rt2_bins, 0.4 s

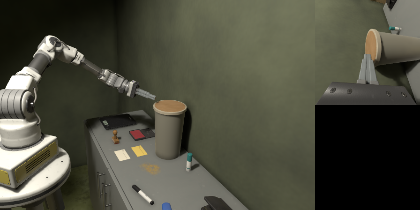R 557 -326 317, 1 -97 -26, 0 26 -97, 0. Camera -599 -723 783, 88 28 -38, 32 -95 3

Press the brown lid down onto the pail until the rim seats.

0 128 75 124 200 130 129 255
